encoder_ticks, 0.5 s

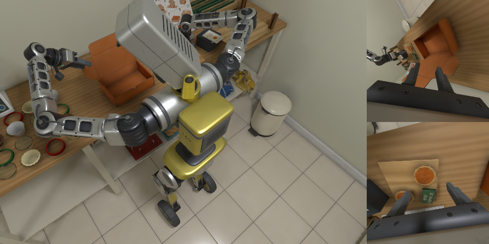R joints 108 68 -119 107 86 -67 40, 453 -338 104, 20 0 -98, 1 100 0, 91. L joints 78 44 -57 74 115 -90 -11, 520 170 257, -3 -71 -70, 68 50 -54, 40. Torso joints 452. Base. Camera -356 372 1007, 40 -37 -84, -66 -75 2
3277,2818,692,3262,3022,1285,2500,91,2934,2546,1396,2893,3361,1029,1920,40,452,0,0,2048

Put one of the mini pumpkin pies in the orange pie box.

3253,2825,660,3255,2991,1336,2498,91,2982,2473,1347,2705,3467,977,2382,40,452,0,0,2048
